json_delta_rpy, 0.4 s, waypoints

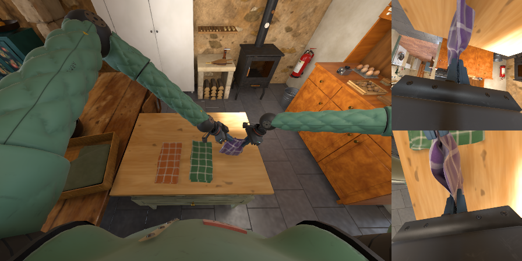R 595 -292 927, -3 38 -93, 100 7 0, 3. L 590 -202 991, 6 -73 -68, 100 8 0, 3. Base. Head 0 50. Camera 142 -6 1608, 64 0 -77, 0 -100 0

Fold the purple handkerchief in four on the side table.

{"right": {"position": {"x": 1.0, "y": -15.1, "z": 11.8}, "rotation": {"roll": -13.0, "pitch": -1.1, "yaw": -1.4}, "grip": 0.00}, "left": {"position": {"x": 3.2, "y": -4.8, "z": -7.7}, "rotation": {"roll": -1.7, "pitch": -0.3, "yaw": -1.5}, "grip": 0.05}}
